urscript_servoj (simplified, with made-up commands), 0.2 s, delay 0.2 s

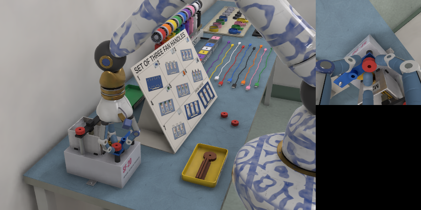R joints -7 38 3 99 -4 44 -5, 536 75 132, -1 -1 -100, 95 30 -1, 28, tips 0 -22 146, 19 11 146, -19 10 146. Torso joints 589. Base. Camera 122 797 714, 33 -81 -49, -92 -38 0
servoj([-0.1175, 0.6577, 0.0601, 1.7252, -0.0704, 0.7681, -0.0911])
rq_move(205)
set_thumb([0.000, -0.022, 0.146])
set_index([0.019, 0.011, 0.146])
set_middle([-0.019, 0.010, 0.146])
set_torso([0.589])
set_base([0.000, 0.000, 0.0000])

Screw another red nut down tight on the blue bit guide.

servoj([0.0586, 0.6741, 0.2954, 1.7320, -0.2776, 0.7769, -0.8902])
rq_move(207)
set_thumb([0.000, -0.021, 0.146])
set_index([0.018, 0.010, 0.145])
set_base([0.000, 0.000, -0.0001])
